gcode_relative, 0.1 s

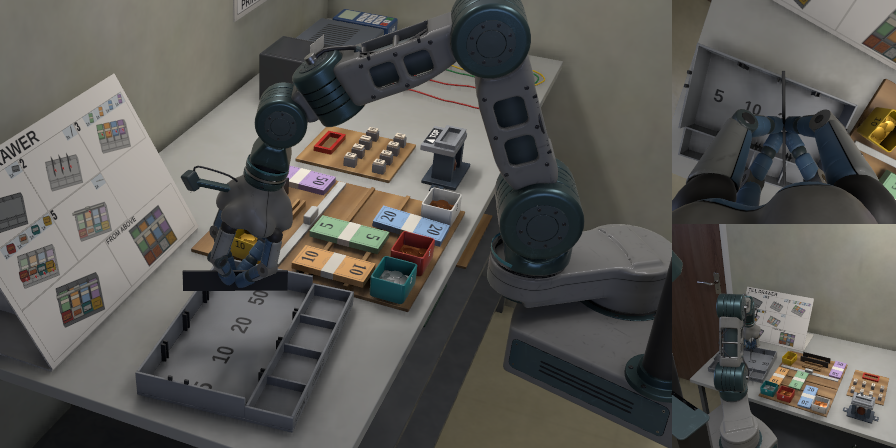R 508 364 107, 19 16 -97, -6 -98 -17, 7, tips 0 -13 156, 13 0 156, 0 13 156, -13 0 156. Camera -261 1213 909, 49 -69 -53, -80 -60 4

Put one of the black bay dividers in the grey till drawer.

G91 G1 X-7.9 Y19.2 Z0.0 A-0.1 B-0.1 C-3.5 S0.0
